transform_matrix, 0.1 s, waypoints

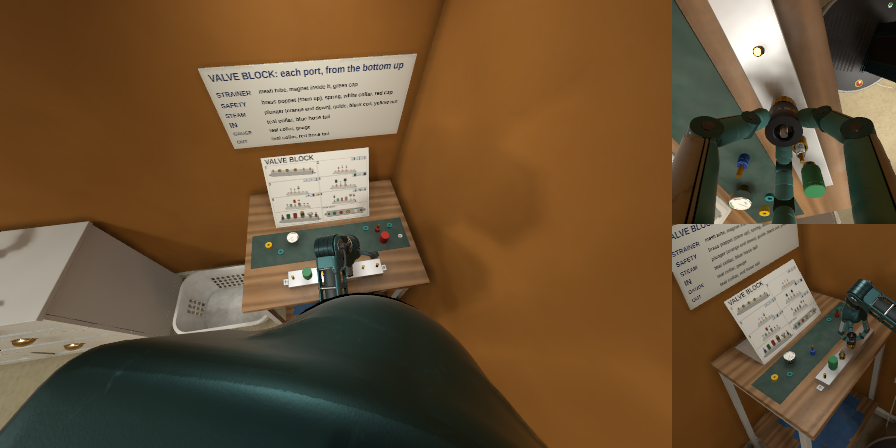R 401 102 94, -1 0 -100, -92 38 1, 31, tips 0 -24 152, 20 12 152, -20 12 152. Base. Head 20 57. Camera 96 24 844, 51 18 -84, 34 -94 0
matrix: -0.384 -0.923 -0.007 0.401 -0.923 0.384 0.001 0.102 0.001 0.007 -1.000 0.094; gripper: 0.031; thumb: 0.000 -0.024 0.152; index: 0.020 0.012 0.152; middle: -0.020 0.012 0.152
base: 0.000 0.000 0.000
head: 0.343 0.995

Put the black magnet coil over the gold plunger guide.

matrix: -0.387 -0.922 -0.002 0.401 -0.922 0.387 -0.001 0.102 0.001 0.001 -1.000 0.086; gripper: 0.017; thumb: 0.000 -0.015 0.148; index: 0.006 0.008 0.146; middle: -0.006 0.006 0.146
head: 0.340 0.995
